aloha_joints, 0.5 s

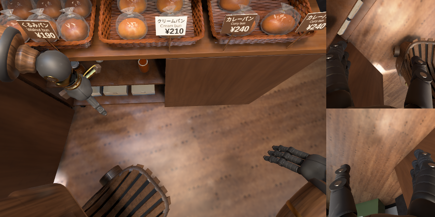R joints 26 0 88 0 -114 -90, 579 -237 693, 0 0 -100, 0 100 0, 126, tips 0 -75 145, 23 74 147, 0 74 147, -23 74 147. L joints -47 79 129 50 -61 135, 263 403 639, 0 0 -100, 0 -100 0, 126, tips 0 76 145, 23 -74 147, 0 -74 147, -23 -74 147. Torso joints 613. Camera 311 55 1254, 19 21 -96, 74 -68 0
[-0.820, 1.383, 2.247, 0.878, -1.059, 2.353, 1.00, 0.000, 0.076, 0.145, 0.023, -0.074, 0.147, 0.000, -0.074, 0.147, -0.023, -0.074, 0.147, 0.449, 0.000, 1.541, 0.000, -1.990, -1.571, 1.00, 0.000, -0.075, 0.145, 0.023, 0.074, 0.147, 0.000, 0.074, 0.147, -0.023, 0.074, 0.147, 0.613]

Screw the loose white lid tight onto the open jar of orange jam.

[-0.799, 1.345, 2.244, 0.874, -1.090, 2.326, 1.00, 0.000, 0.076, 0.145, 0.023, -0.074, 0.147, 0.000, -0.074, 0.147, -0.023, -0.074, 0.147, 0.448, 0.000, 1.540, 0.000, -1.989, -1.571, 1.00, 0.000, -0.075, 0.145, 0.023, 0.074, 0.147, 0.000, 0.074, 0.147, -0.023, 0.074, 0.147, 0.562]
